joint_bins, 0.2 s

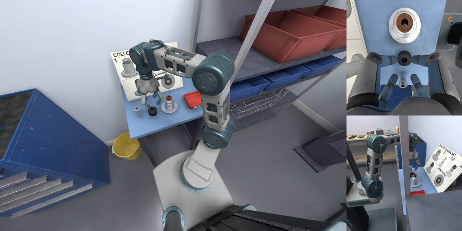R joints 53 -88 14 88 0 78 -101, 477 89 114, 1 0 -100, -71 70 0, 55, tips 0 -36 157, 37 0 158, 0 38 157, -38 0 157. Torso joints 490. Camera 8 137 602, 54 -21 -81, -36 -93 0

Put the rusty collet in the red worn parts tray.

133 137 118 124 127 142 114 79 128 128 129 131 128 129 128 131 129 126 128 129 128
